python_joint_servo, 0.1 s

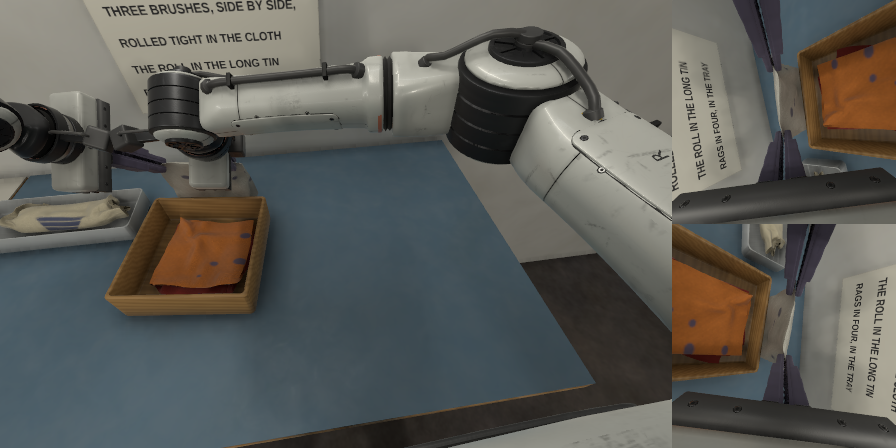R joints 94 -5 -99 71 56 -71 0, 620 105 167, 65 6 -75, 76 -11 64, 3. L joints 89 55 -91 96 72 -50 -53, 639 237 167, 61 -24 -75, -76 11 -65, 4. Torso joints 376. Base. Head -10 50. Camera 146 -14 520, 63 -11 -76, -18 -98 0
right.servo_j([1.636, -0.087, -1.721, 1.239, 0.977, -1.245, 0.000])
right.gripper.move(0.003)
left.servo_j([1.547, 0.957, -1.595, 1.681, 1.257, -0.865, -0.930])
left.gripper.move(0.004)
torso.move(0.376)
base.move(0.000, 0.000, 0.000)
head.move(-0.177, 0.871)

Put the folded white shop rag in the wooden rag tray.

right.servo_j([1.647, -0.083, -1.729, 1.310, 0.973, -1.280, 0.058])
right.gripper.move(0.004)
left.servo_j([1.542, 1.013, -1.593, 1.767, 1.232, -0.875, -0.894])
left.gripper.move(0.005)
torso.move(0.372)
head.move(-0.179, 0.871)
